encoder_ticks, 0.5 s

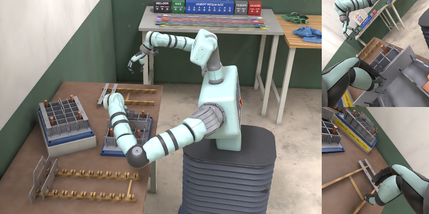R joints 55 86 -21 111 112 -85 42, 520 -312 170, 0 0 -100, 92 40 0, 31, tips 13 17 104, 18 61 105, 3 61 105. L joints 68 54 -37 107 123 -88 2, 480 90 102, -2 -7 -100, -9 99 -6, 0, tips 12 -34 105, 18 -45 105, 3 -45 105. Torso joints 180. Base. Camera 18 1536 1105, 17 -84 -52, -98 -20 0
2676,3028,1808,3314,3327,1076,2526,31,13,17,104,18,61,105,3,61,105,2819,2663,1627,3271,3453,1045,2073,0,12,-34,105,18,-45,105,3,-45,105,180,0,0,2048

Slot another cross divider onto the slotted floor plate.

2678,3031,1809,3314,3329,1075,2527,31,13,17,104,18,61,105,3,61,105,2784,2648,1633,3274,3420,1051,2058,0,13,-42,103,18,-41,104,4,-43,104,179,0,0,2048
